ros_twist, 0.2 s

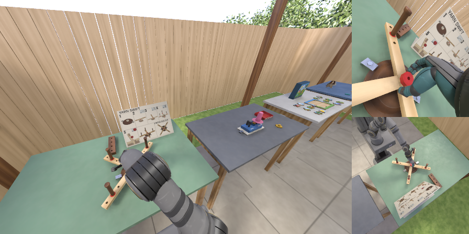R 543 172 78, -1 1 -100, 99 -10 -1, 47, tips 12 10 104, 18 69 105, 4 69 105. Base. Camera 20 121 727, 75 -37 -55, -44 -90 0

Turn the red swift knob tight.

twist: {linear: {x: 0.002, y: -0.002, z: 0.048}, angular: {x: 0.00, y: 0.00, z: 0.00}}
gripper: {position: 0.047}
thumb: {thumb_x: 0.000, thumb_y: 0.000, thumb_z: 0.000}
index: {index_x: 0.000, index_y: 0.000, index_z: 0.000}
middle: {middle_x: 0.000, middle_y: 0.000, middle_z: 0.000}
cmd_vel: {linear: {x: 0.000, y: 0.000}, angular: {z: 0.00}}
